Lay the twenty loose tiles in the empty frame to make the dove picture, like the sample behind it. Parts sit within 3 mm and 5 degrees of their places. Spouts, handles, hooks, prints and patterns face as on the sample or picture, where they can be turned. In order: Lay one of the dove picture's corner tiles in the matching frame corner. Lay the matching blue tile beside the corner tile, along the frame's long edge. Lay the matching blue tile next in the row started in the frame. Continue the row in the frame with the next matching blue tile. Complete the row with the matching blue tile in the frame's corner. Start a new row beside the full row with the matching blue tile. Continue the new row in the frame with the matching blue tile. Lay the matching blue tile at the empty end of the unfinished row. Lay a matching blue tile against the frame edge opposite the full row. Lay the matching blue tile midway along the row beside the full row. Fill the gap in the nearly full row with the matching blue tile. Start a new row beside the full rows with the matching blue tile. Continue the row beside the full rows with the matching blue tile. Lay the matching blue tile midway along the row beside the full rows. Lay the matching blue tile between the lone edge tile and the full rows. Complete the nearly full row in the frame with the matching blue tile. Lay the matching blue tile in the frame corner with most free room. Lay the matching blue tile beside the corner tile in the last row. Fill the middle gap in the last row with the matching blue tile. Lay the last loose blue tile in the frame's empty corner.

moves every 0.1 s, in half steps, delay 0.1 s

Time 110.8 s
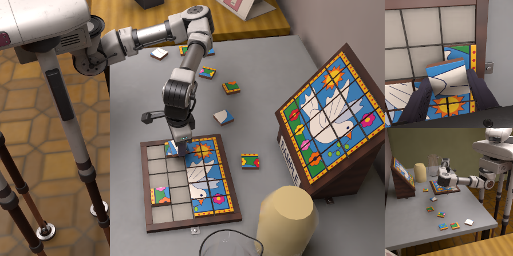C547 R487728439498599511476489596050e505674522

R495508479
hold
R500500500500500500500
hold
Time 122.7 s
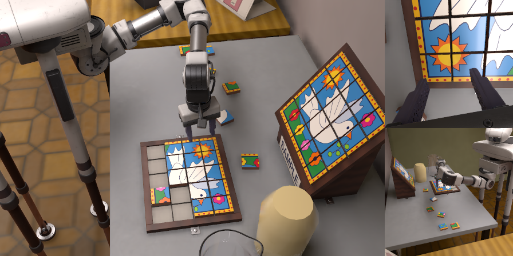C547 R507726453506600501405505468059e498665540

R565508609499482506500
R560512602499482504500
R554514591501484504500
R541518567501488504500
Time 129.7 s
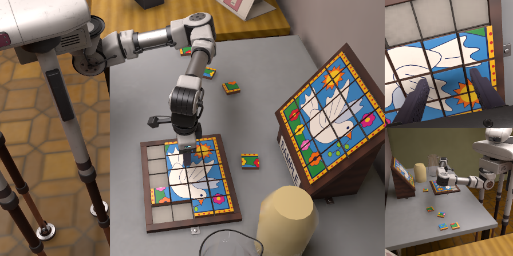C547 R493728437499600509486491599059e506676518

R518494631500498500500e454470638
R518496631500498500500e446490636
R520498630498498500500
R520498630498498500500
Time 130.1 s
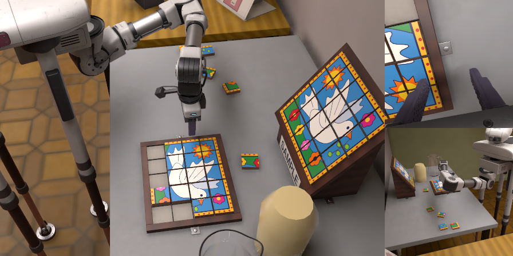C547 R497726465500600507485493599059e497672548

R520498629
R518500629500498500500e405500608
R518500629498498500500e392488599
R518500629498498500500e390498588
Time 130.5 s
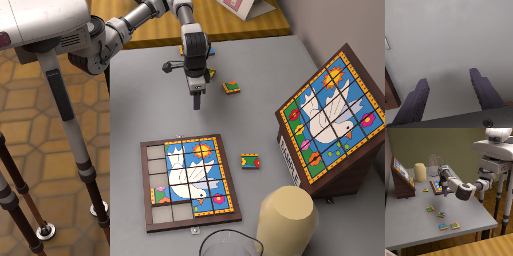C547 R502726493500600505483495598059e480675574

R520502629498498500500e396520575
R520504629
R520504629500498500500e402514549
R520504629498498498500e399490538
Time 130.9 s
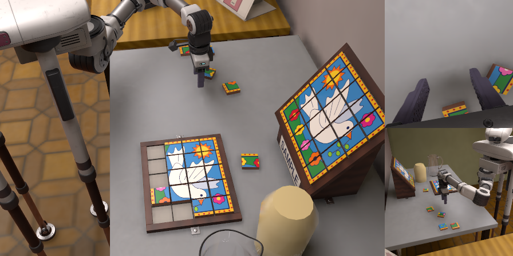C547 R507727524499600503482497598059e452679593

R520504629498498498500e407490528
R520504629e424508522
R520508629498498500500
R519508627
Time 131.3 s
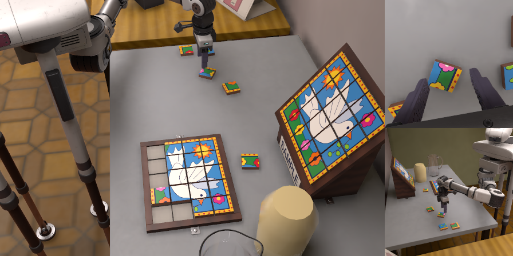C547 R510728548500600502481498598059e437679598

R518508619500498500500
R516510605500498498500
R512512577
R507512547
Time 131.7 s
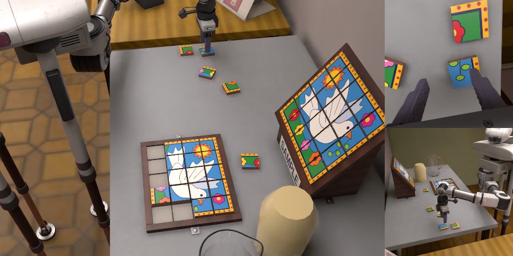C547 R514730572500600500480500598059e428683600

R503506522
hold
R502500500500498500500
hold
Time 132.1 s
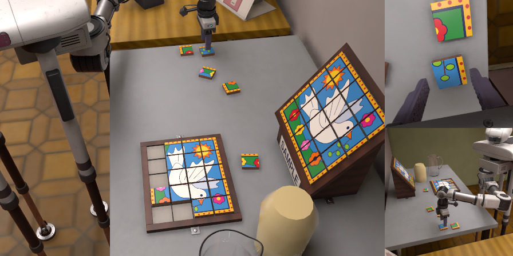C547 R514731576500600500480500598059e427684600

R502504500
R504518501
R507534503
R507536503
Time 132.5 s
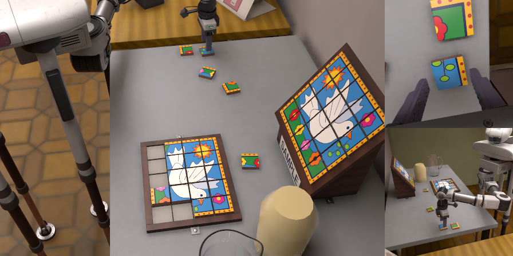C547 R515734577500600500479500598059e428685600

R504530501
R500518500
hold
R500502500
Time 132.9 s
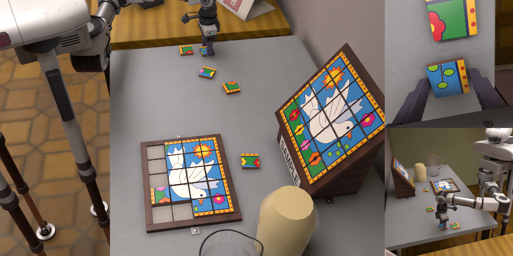C547 R516739577500600500479500598059e428688600

R500500500500500500487
hold
hold
R500500500
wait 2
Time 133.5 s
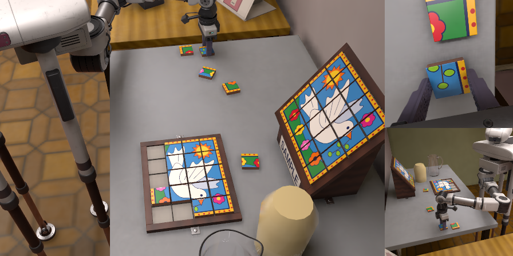C547 R516739577500600500479500598050e428688600

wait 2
R500480500
R499460496
R497460480500492500500
R496474458500480500500
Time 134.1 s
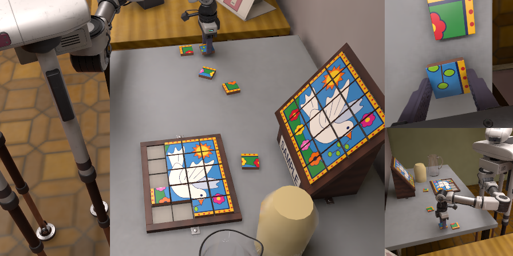C547 R516734576500600500478500598050e428685600

R491484425502464500500
R486486397502452500500
R484486379500444500500
R483486373500440500500
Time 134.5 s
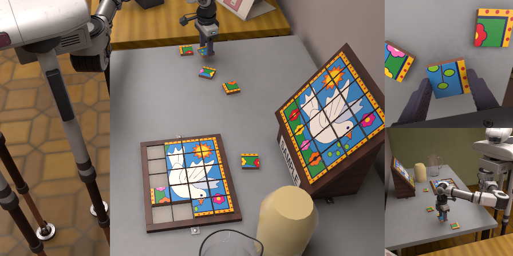C547 R514731562500600501456499590050e431681599

R482488369500438502500
R484490369500436500500
R484492371502436500500
R482494371502438500500
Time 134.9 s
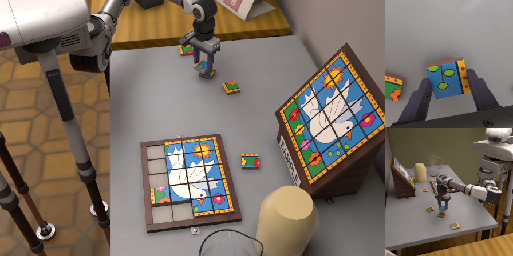C547 R510728535500600503421498562050e443673595

R482496369500438498500
R482496369500438498500
R484496371500438498500e601486432
R484498369502438498500e606498423
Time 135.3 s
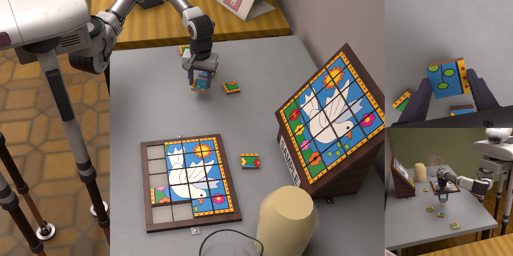C547 R505726504499600504401499515050e467662580

R484500369502438498500e606510413
R484500371502438498500e596502400
R484500371499438496500e585498392
R482500371501436496500e578502387
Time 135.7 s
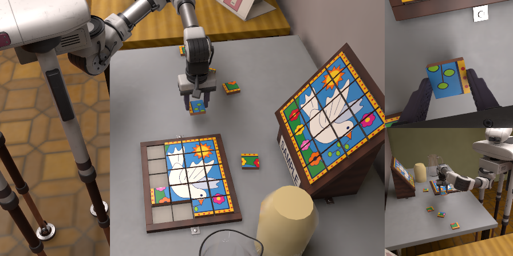C547 R502726479499600506403500476050e484663565

R482500371501436496500e566498377
R484502371501438496500e558504374
R484502371501438496500e547510371
R484502371501438496500e533504370
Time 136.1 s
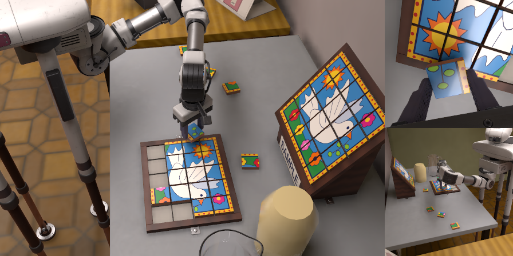C547 R498727452499600507424504435050e498663539

R482504371501438496500e518494368
R482504371501438496500
R484504371501438494500
R484504371501438494500
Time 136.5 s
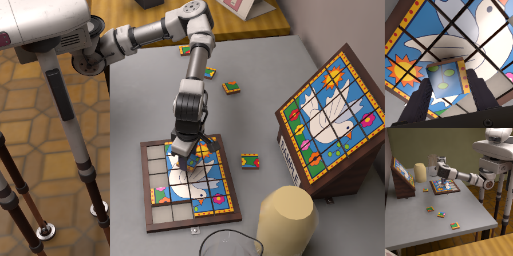C547 R494728421498600509466508406050e502662502

R486504379501442496500
R488506395499450496500
R492508422499462496500
R495508452500476498500
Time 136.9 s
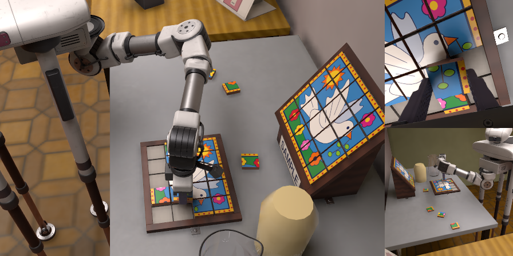C547 R491729399498600510501510400050e499663484

R499504478500488498500
hold
hold
R502500502
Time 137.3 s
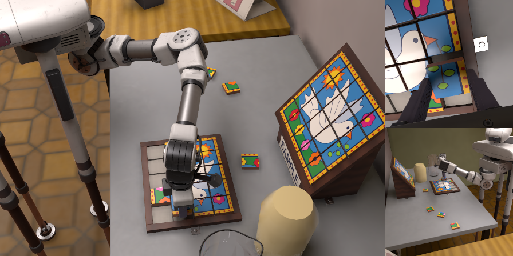C547 R490730392499600510513510401050e496663477

hold
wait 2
R502500502
hold
hold
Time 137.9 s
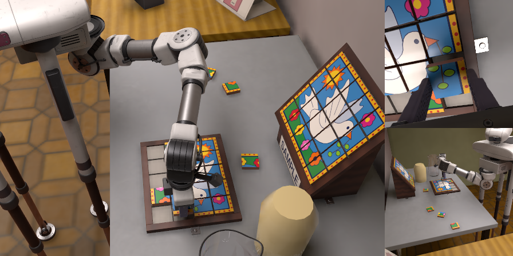C547 R491730392499600509513510401050e497664478

hold
R500512500
R502524500
R502526500502500500500
R500520500
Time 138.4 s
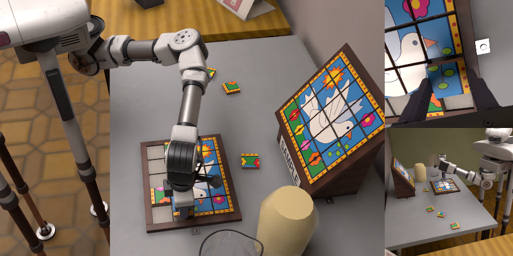C547 R491732392499600509513510401050e497665477

R500514500
R500510500500500500510
R500504500500500500509
hold
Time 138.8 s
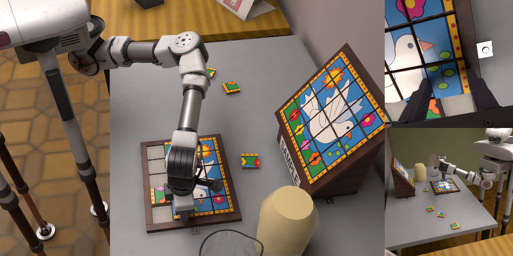C547 R491736392499599510513510401050e497666477

hold
hold
hold
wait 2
R500486500
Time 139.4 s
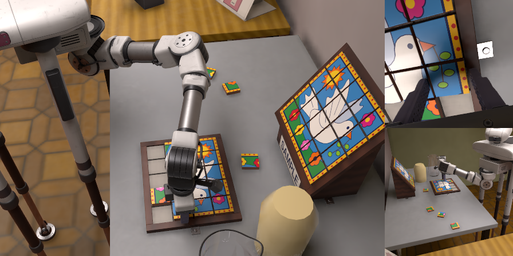C547 R491736392499599510513510401059e497666477

R498472502
R499470520
R501480544
R504486576498500500500e524496577
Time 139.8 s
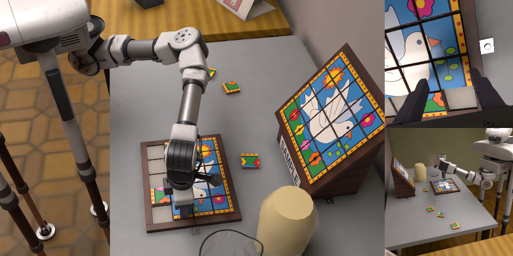C547 R491731395499599510513510401059e497664478

R502488603e532510604
R502488621498500500500e525502622
R501490627
R502492629500500500500
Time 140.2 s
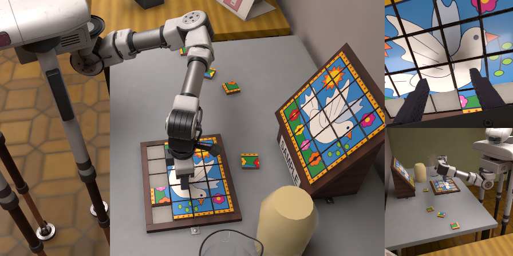C547 R491728417499600508513508401059e502663499

R502492629500500500500e500518634
R502494631e495534636
R504496631498498500500
R502496631
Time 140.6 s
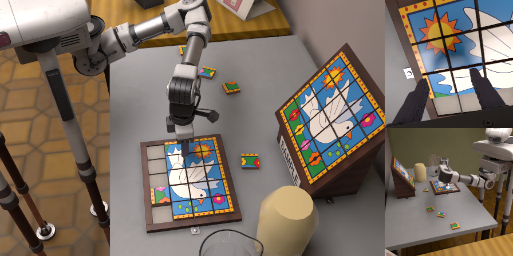C547 R492727445500600507513507401059e502665528

R500498632
R502500629500500500500
R502500629
R502500631498500500500e404512624
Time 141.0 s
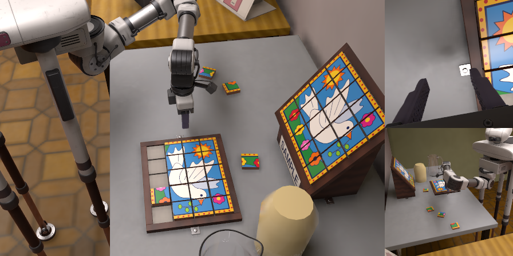C547 R492726472500600505514505401059e491667557

R502500631
R502500629
R502502629
R502504629498500500500
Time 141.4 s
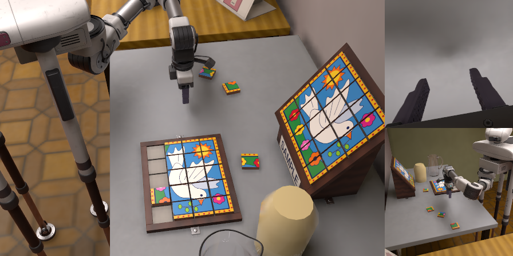C547 R493726500500600504514504401059e469671582

R502504629
R502504629
R503504627500500500500e374502533
R503506627
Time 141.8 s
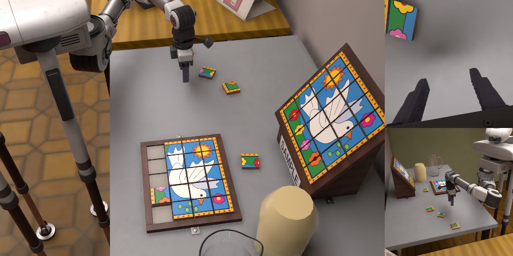C547 R493727528500600502514502401059e441679597

R502506629500500500500
R502508629498500500500
R503508629
R504508619
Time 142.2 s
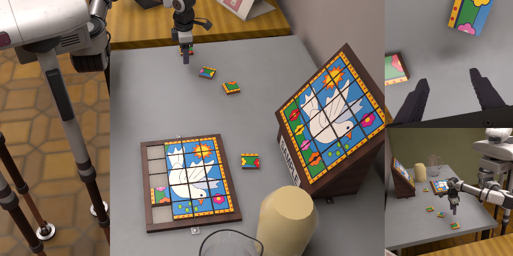C547 R494728555500600501514501401059e418682600

R502510605500500500500e457502496
R502510577e469494497
R501510548500498498500
R501506522
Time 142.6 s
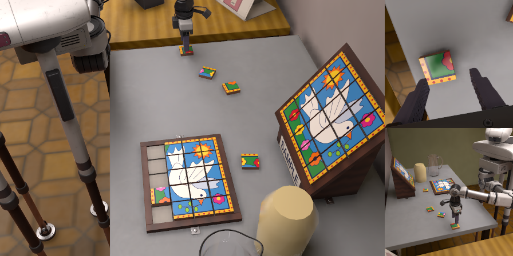C547 R494731575500600500514500401059e408684600

R501502508500500500500
R502500500
hold
hold
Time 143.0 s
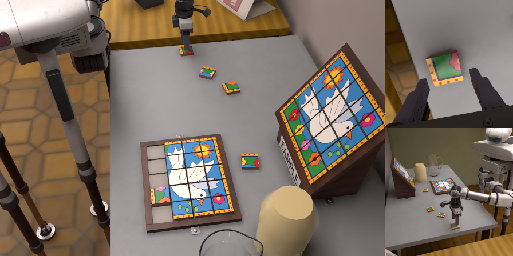C547 R494731577500600500514500401059e407684600

hold
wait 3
R503514506
R508528511
R507534509
